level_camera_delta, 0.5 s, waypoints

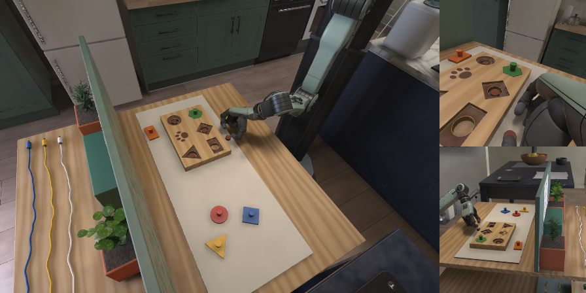R 75 703 630, -35 91 -24, -57 0 82, 23, tips 22 27 128, 22 86 130, 8 52 89, -14 48 79. Base. Camera 748, 4 78 62, 100 -6 0

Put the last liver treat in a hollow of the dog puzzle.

R500509500500500500494t500505500i501495500m500500500r500500500
